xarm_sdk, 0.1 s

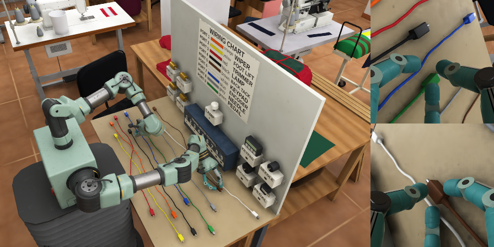R 627 -244 23, 11 -77 -63, -9 62 -78, 24, tips 0 -14 147, 20 11 146, -19 11 146. L 441 283 60, -7 77 -63, -6 63 78, 24, tips 0 14 146, 20 -11 146, -20 -12 146. Base. Camera -12 -950 1287, 39 63 -68, 86 -51 2
right.set_servo_cartesian([627.4, -244.1, 23.5, -129.0, 0.2, -172.0])
right.set_gripper_position(141)
right.move_thumb(0.0, -13.8, 147.0)
right.move_index(20.0, 11.2, 146.2)
right.move_middle(-19.5, 11.4, 146.1)
left.set_servo_cartesian([441.2, 283.3, 60.3, 129.2, 0.0, -174.5])
left.set_gripper_position(142)
left.move_thumb(0.0, 13.5, 146.4)
left.move_index(20.2, -11.1, 146.4)
left.move_middle(-20.0, -11.5, 146.1)
base.move(0.0, 0.0, 0.0)

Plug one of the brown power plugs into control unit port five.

right.set_servo_cartesian([627.2, -245.1, 22.4, -129.0, 0.1, -172.1])
right.set_gripper_position(129)
right.move_index(14.4, 8.2, 146.7)
right.move_middle(-14.1, 8.4, 146.7)
left.set_servo_cartesian([441.3, 283.2, 60.3, 129.1, 0.0, -174.5])
left.set_gripper_position(141)
left.move_thumb(0.0, 14.3, 146.5)
left.move_index(20.9, -10.9, 145.6)
left.move_middle(-20.6, -11.2, 145.5)
base.move(0.0, 0.1, 0.0)
